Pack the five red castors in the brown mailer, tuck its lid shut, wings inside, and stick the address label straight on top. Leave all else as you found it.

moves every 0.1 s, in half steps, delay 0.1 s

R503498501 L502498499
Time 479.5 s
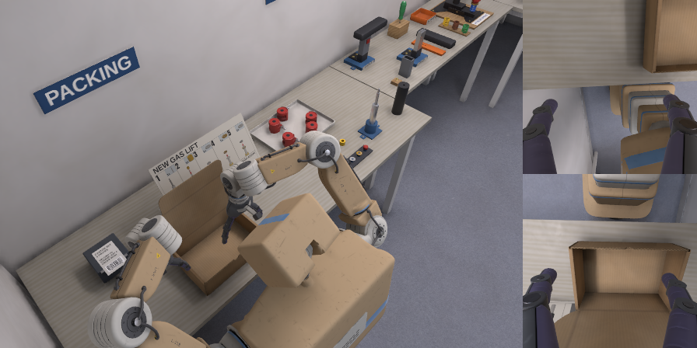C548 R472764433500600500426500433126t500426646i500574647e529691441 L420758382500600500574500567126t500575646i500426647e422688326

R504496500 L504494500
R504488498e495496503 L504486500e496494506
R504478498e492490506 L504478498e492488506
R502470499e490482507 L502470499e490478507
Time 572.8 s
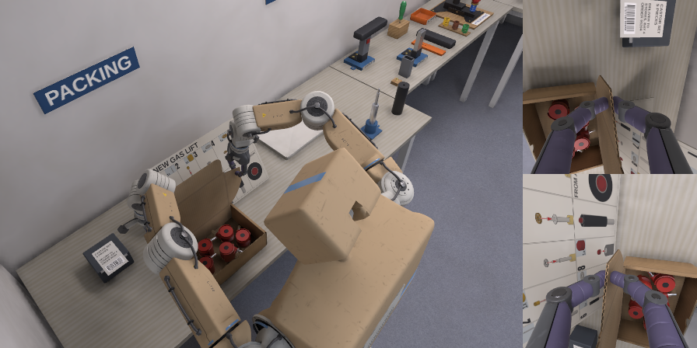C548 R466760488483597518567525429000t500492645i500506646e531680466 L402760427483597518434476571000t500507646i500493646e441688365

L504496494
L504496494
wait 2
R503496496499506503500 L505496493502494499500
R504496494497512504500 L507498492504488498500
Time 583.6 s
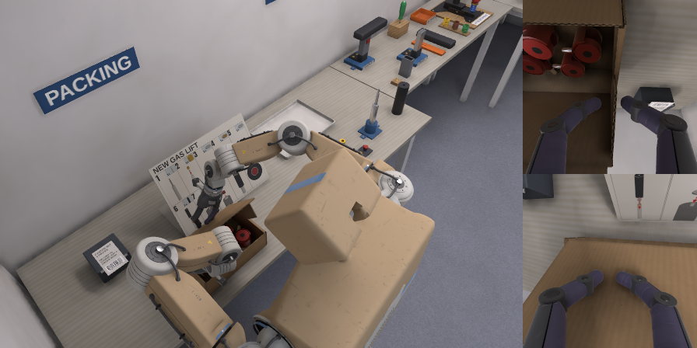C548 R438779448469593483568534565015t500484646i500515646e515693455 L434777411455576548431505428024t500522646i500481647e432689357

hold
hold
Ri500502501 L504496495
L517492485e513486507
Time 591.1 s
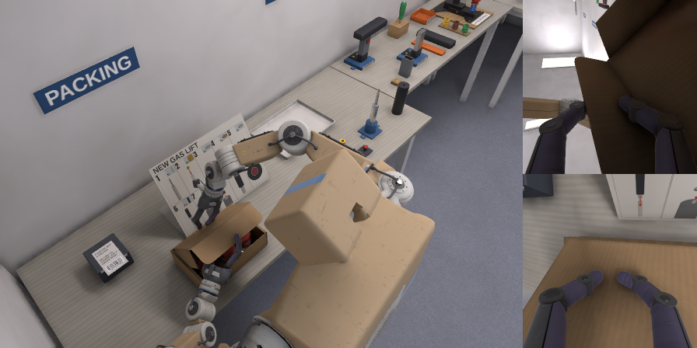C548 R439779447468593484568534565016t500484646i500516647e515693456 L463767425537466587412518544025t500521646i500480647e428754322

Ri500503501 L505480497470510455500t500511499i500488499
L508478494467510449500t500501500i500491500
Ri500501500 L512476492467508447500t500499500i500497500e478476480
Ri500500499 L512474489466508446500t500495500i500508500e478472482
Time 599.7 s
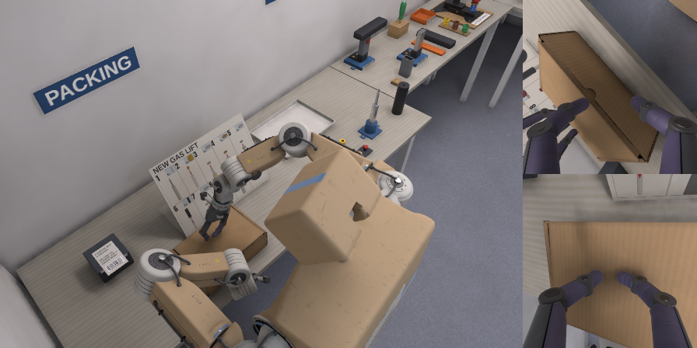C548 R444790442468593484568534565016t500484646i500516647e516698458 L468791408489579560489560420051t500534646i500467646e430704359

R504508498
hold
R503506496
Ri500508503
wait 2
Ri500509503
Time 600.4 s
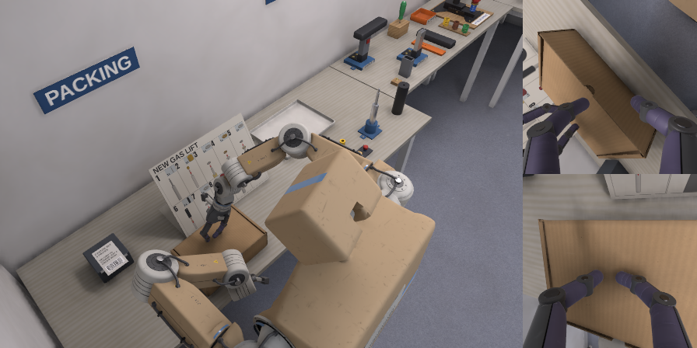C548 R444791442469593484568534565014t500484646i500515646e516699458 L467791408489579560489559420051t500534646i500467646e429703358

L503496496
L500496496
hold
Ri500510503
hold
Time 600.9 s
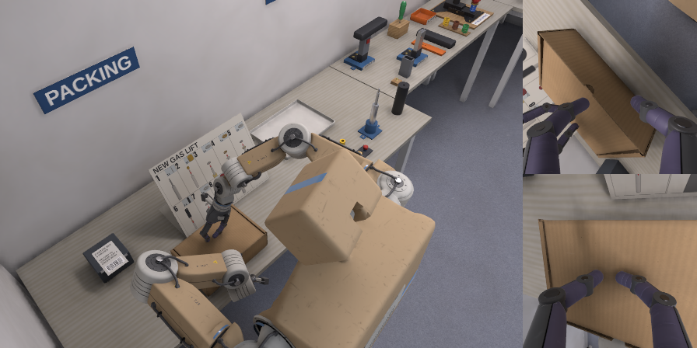C548 R444791442469593484568534565015t500484646i500515646e516699458 L467791407489579560489559420051t500534646i500467646e429703358

hold
R504484498i500510504 L480488497504496500500t500488500i500512500
R507462505i500511504 L455476496509494500500e458490452
R520452530496498502500i500503501 L435468495513492500500t500488500i500512500e440494423
R536456553492498502500i500494498 L420468498519488502500t500497499i500504499e435510399
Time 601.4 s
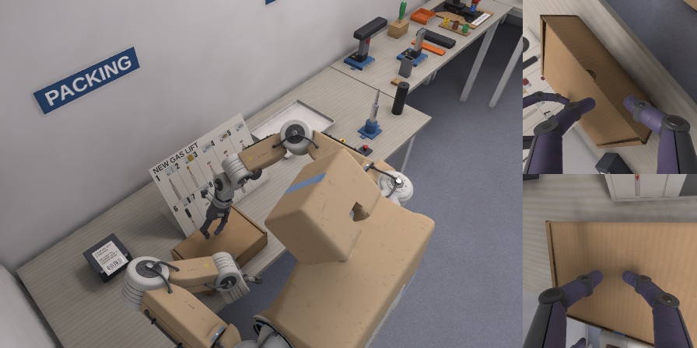C548 R445787443468593483568535565024t500484646i500524650e517697459 L460788407488576563492563423031t500524646i500476647e425702353

R542464569490498503500i500492497 L410474503521488501500t500492497i500512496e437526377
R543472570492498502500 L405484508521488501500t500497499i500504499e448540376
R536482553494498501500 L405494512522488500500t500492498i500510497e467548391
R525484536496498500500 L402500514525488501500t500503501i500496502e482554408
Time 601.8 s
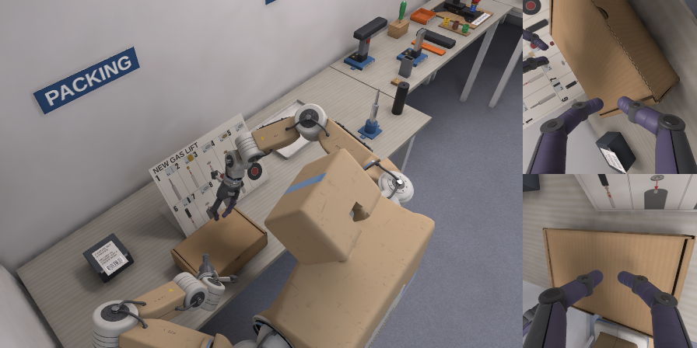C548 R453780457467592477566540564017t500484646i500517647e528692469 L439784409481566572499573432016t500517644i500484644e413706330

R513492516 L404510515525488501500i500496502e492564423
L403516516525488501500t500504502e500566439
L406520514525488501500e506556463
L408522513527488500500e509548482
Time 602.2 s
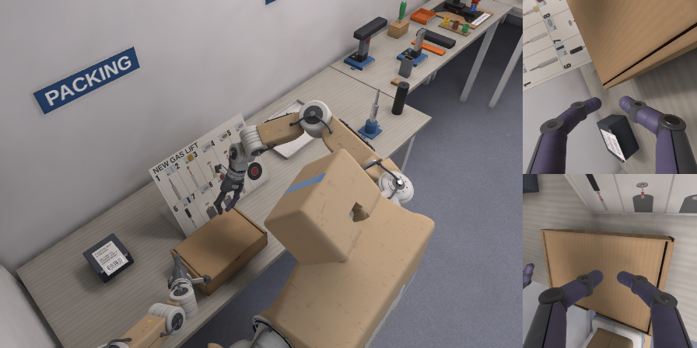C548 R455779461467591475566541564016t500484646i500517647e531691472 L417786413473553580504584446021t500520646i500482646e410718313

L409524511527490500500e511546495
L410524508527490500500e513548504
L410524503529490499500e516550510
L410522499528490497500
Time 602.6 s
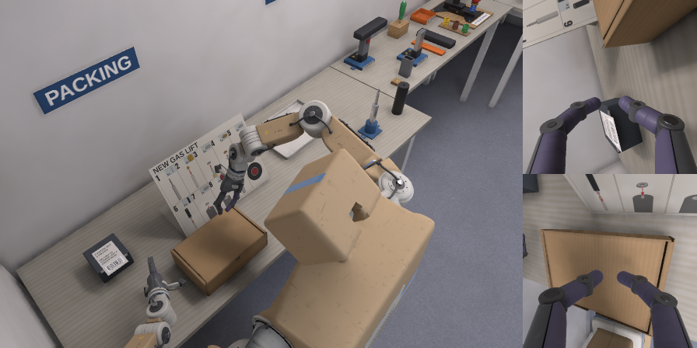C548 R455779461467591476566540564016t500484646i500517647e531691471 L396791415466537587508593464021t500519646i500481646e412728310

L410522494528492497500
L415518492526492498500
L437512492519494497500
L461508493513496498500
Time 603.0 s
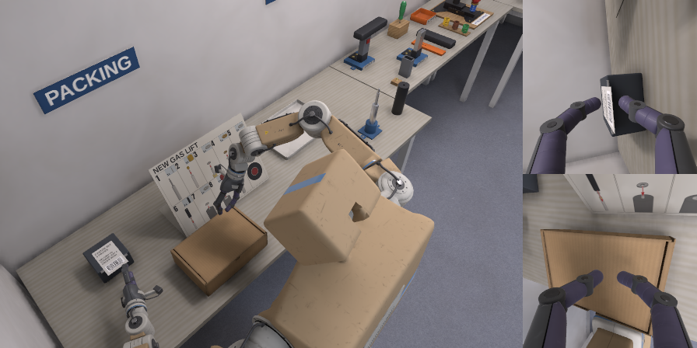C548 R455779460467591476566540564016t500484646i500517647e531691471 L376796413461521590511598482021t500519646i500481646e417740313

L483502497
L497498499
hold
hold
hold
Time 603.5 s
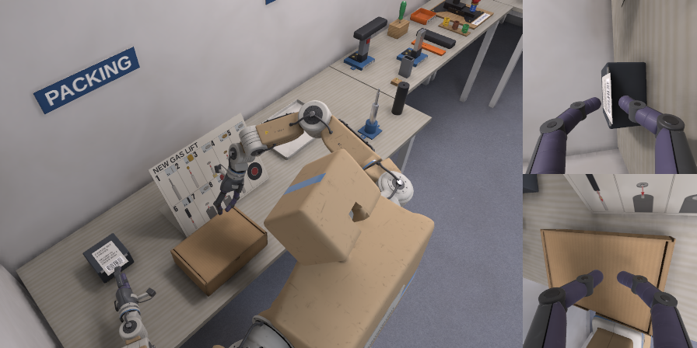C548 R455779461468591476566540564016t500484646i500517647e531691471 L371796412460517590512598486021t500519646i500481646e420744315

hold
R504500500 L505496502
hold
R503498501
hold
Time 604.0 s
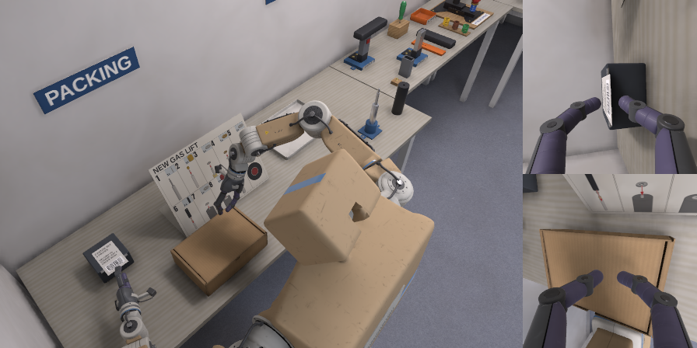C548 R455779461468591476566540564016t500484646i500517647e531692472 L372796413460517590512598486021t500519646i500481646e420745315

hold
L493496513
L481498525
L479500529
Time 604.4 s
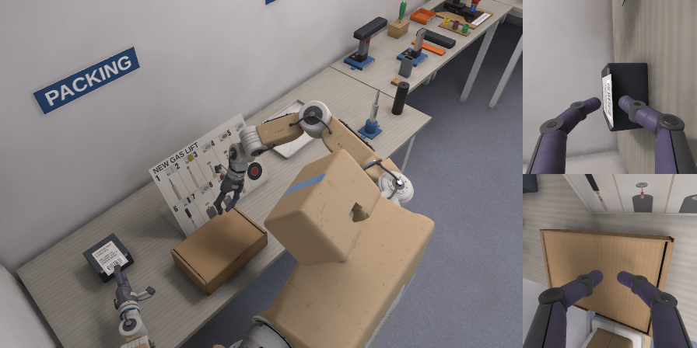C548 R455779461468591476566540564016t500484646i500517647e531692472 L370796415461517590512598486021t500519646i500481646e420745317

L482498522
L492496511
hold
hold
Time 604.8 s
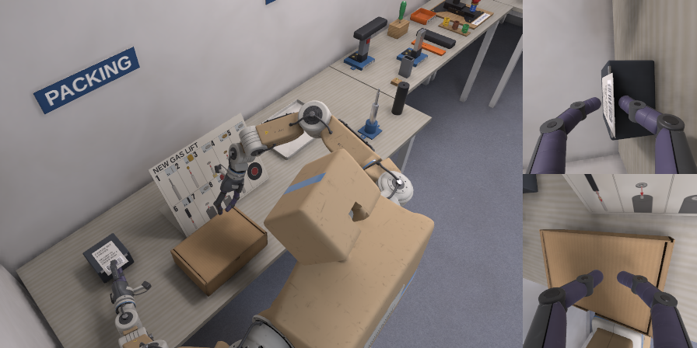C548 R455779461467591476566540564016t500484646i500517647e531692472 L367797419461518590512598486021t500519646i500481646e424748324

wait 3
L504494498
hold
L504494498
hold
L504494498
Lt500495500i500504500
hold
Lt500495500i500504500
Lt500495500i500504500
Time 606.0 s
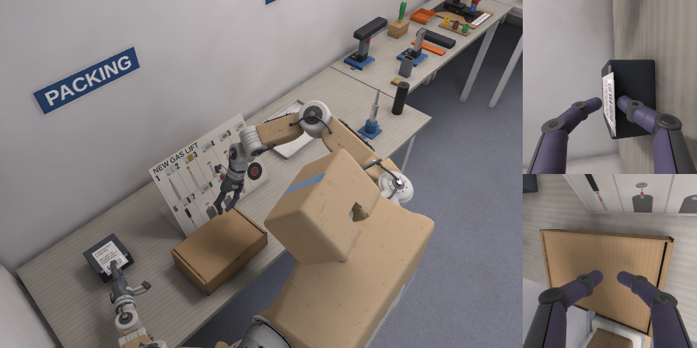C548 R455779461468591476566540564016t500484646i500517647e531692472 L367797418460518590512598486015t500516646i500484646e424748324

Lt500495500i500504500
Lt500495500i500504500
Lt500495500i500504500
Lt500495500i500504500
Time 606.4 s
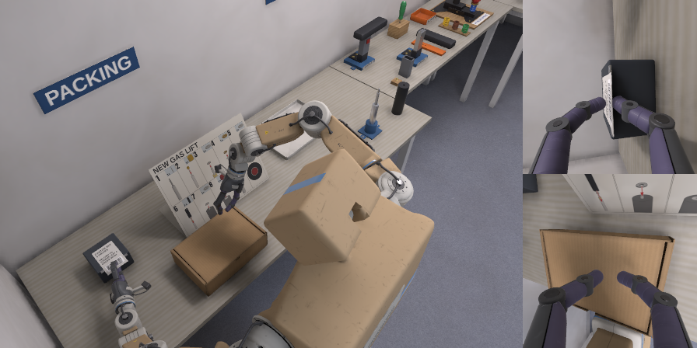C548 R455779461468591476566540564016t500484646i500517647e531692472 L367797418460518590512598486005t500510646i500488646e424748324

Li500504500
Li500505500
Lt500497498i500505498
Lt500491495i500513493
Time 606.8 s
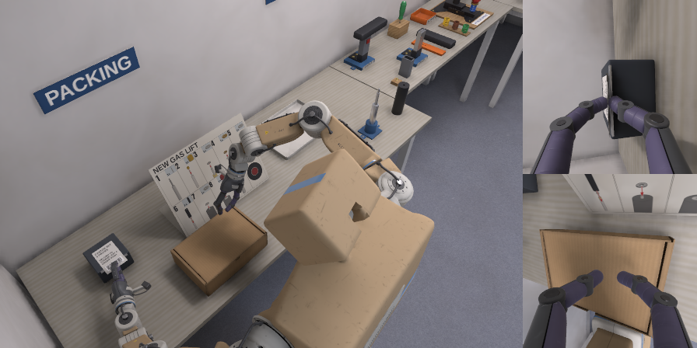C548 R455779461468591476566540564016t500484646i500517647e531692472 L367797418460518590512598486000t500506646i500491647e424748324

Lt500485492i500521489
Lt500484492i500522488
Lt500484492
L505482497
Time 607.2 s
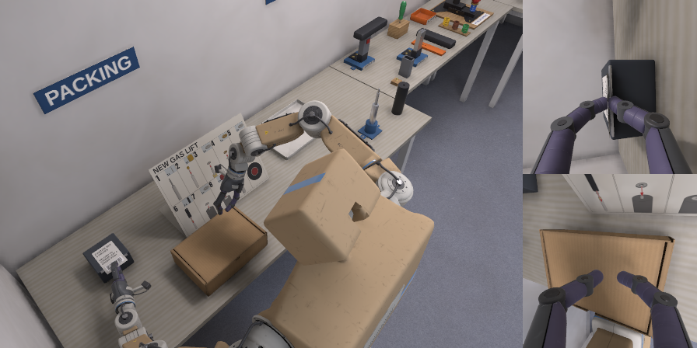C548 R455779461468591475566540564016t500484646i500517647e531692472 L366797419460518590512598486000t500505645i500492646e424748324

L505460497i500522488
L508442494t500486492e463450476
L511432495
L528434502
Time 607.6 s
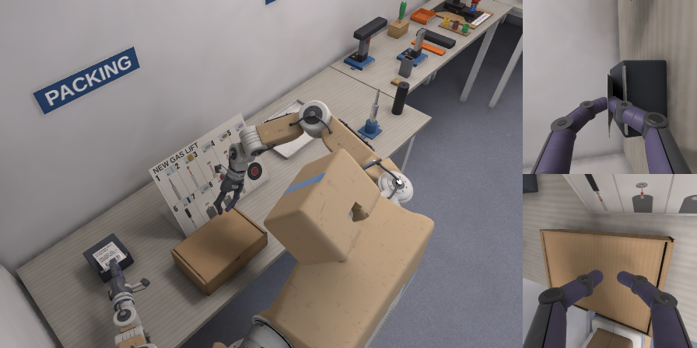C548 R455779461468591476566540564016t500484646i500517647e531691472 L367790418460517590512598486000t500504645i500492646e419741319

L558444509
L581460513500500500500
L595476514499500498500e495488498
L599488514e500498509
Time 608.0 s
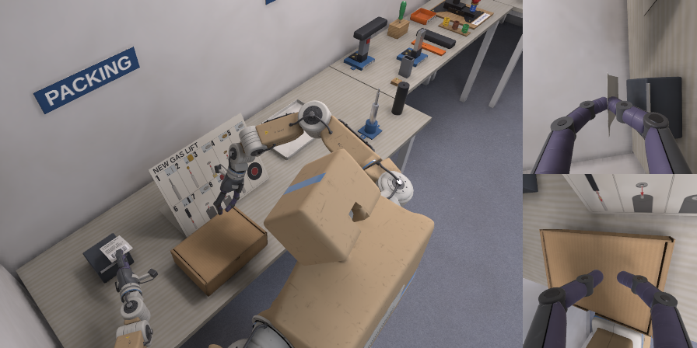C548 R455779461468591475566540564016t500484646i500517647e531692472 L378779420460518590512598486000t500504645i500492646e414731313

L602496515e506512517
L607500515499500498500
L604500514
L604498514
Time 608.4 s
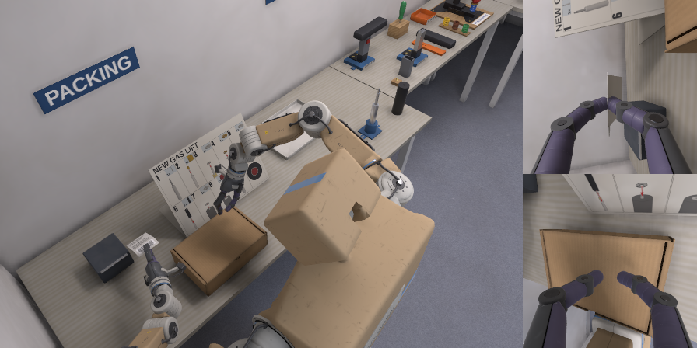C548 R455779461468591475566540564016t500484646i500517647e531691471 L400778423460519589514598485000t500504645i500492646e414733315

L600492516500500500500e519530542
L601488518499498498500e524528551
L599486517e532534553
L599488517500500500500e540540556
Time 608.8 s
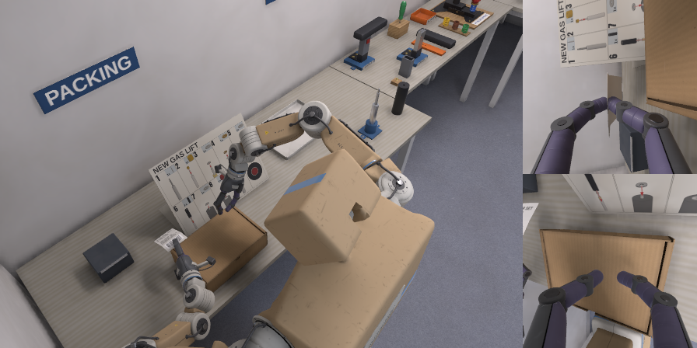C548 R455779461468591475566540564016t500484646i500517647e531692471 L422777426459521589515598484000t500504645i500492646e419740323

L600490516498500501500e554554553
L603494517e575574541
L598504513499498498500e592586523
L582512507e590576510
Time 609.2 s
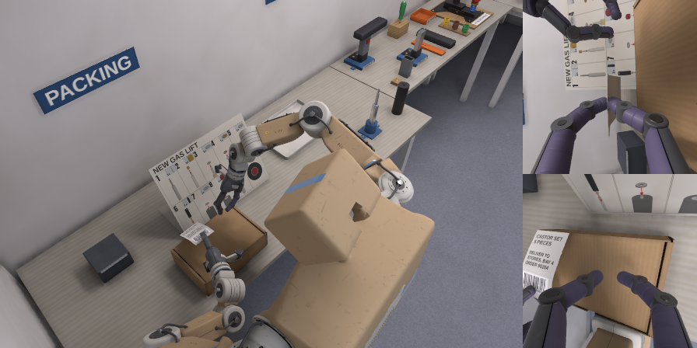C548 R455779461468591475566540564016t500484646i500517647e531692471 L444776430460522589516597483000t500504645i500492646e431752334

L560512503e570554500
L537508502e542532499
Le515512499
hold
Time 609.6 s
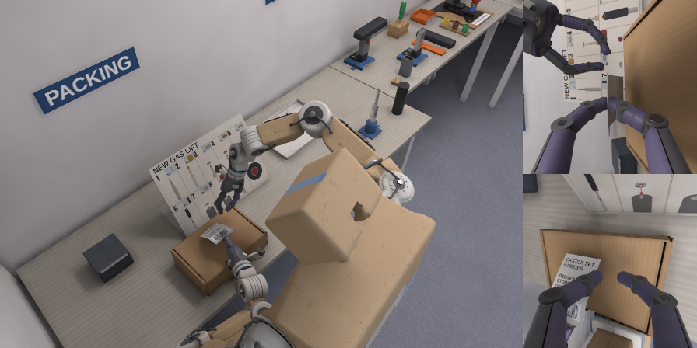C548 R456779461467591475566541564016t500484646i500517647e531692471 L457778432459523588517597483000t500504645i500492646e447765335

hold
hold
hold
L501498497
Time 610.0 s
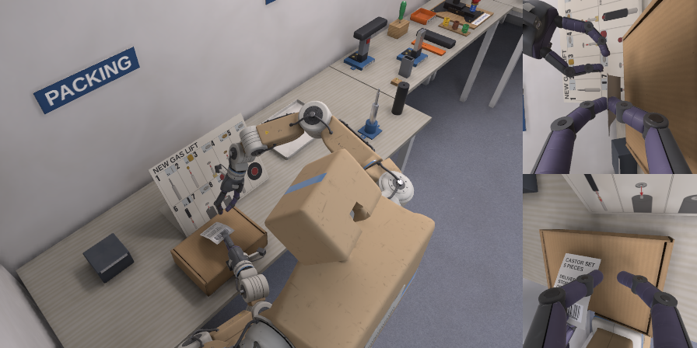C548 R455779461467591475566541564016t500484646i500517647e531692471 L457779432459523588517597483000t500504645i500492646e447765335

L500500496
hold
L501498497
hold
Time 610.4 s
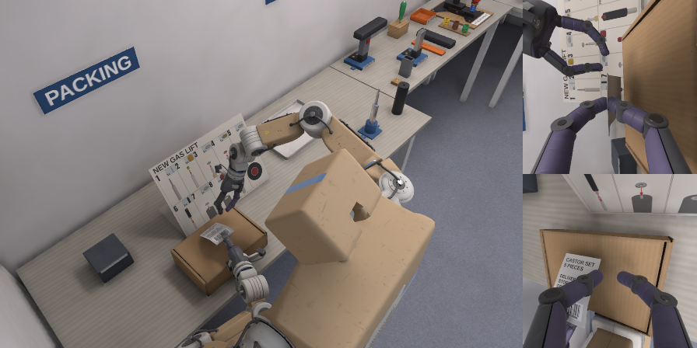C548 R456779461467591475566541564016t500484646i500517647e531692471 L457779432459523588517597483000t500504645i500492646e447765335

hold
L501506502495500494500
L499516503488498490500e500500496
L498518501487498488500e502504490
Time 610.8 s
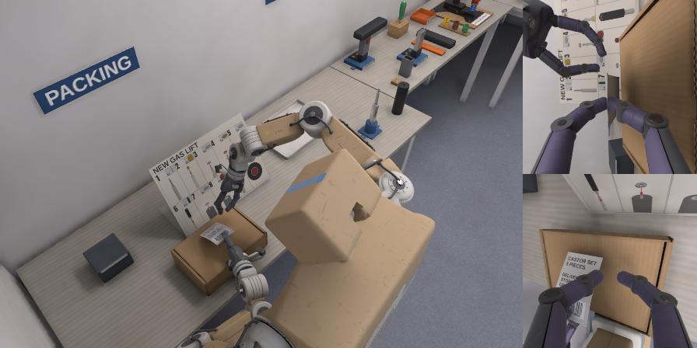C548 R456779461467591475566541564016t500484646i500517647e531692471 L457780432460526588519596480000t500504645i500492646e446765335

L500516500489500488500e497502490
L501512497490500489500e492500493
L502508495488500490500
L504506494488500490500
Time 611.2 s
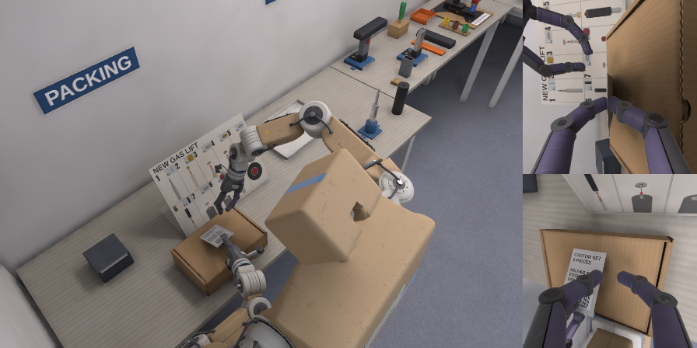C548 R456779461467591475566541564016t500484646i500517647e531692471 L457785433462537585527592472000t500504645i500492646e447766333

L506504495490500489500
L506506495490500489500
L504506495490500489500
L504504495490502489500
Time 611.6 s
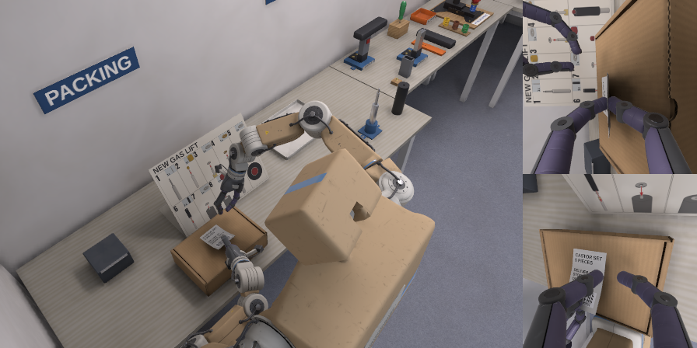C548 R456779461467591475566541564016t500484646i500517647e531692471 L458787432465547581534587465000t500504645i500492646e446765333

L504504495490502489500
L504504495488500490500
R500498496 L503500496488500490500
R488500481 L502498499490500489500
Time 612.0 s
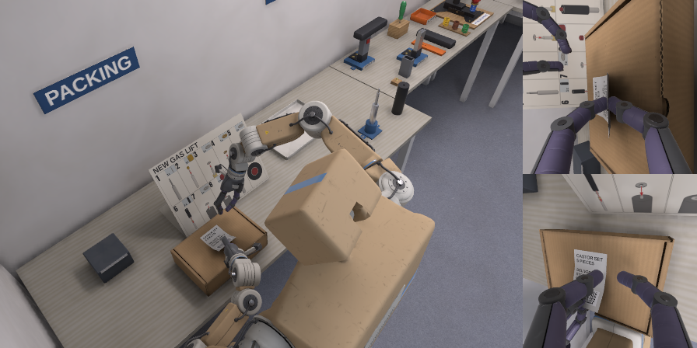C548 R455779461467591475566541564016t500484646i500517647e531692471 L458789432469556577541581458000t500504645i500492646e446767330

R470506464 L502500499490500489500e537522488
R458520449 L502500499490500489500
R457532446 L501502497490500489500
R470534459 L501502497490500489500
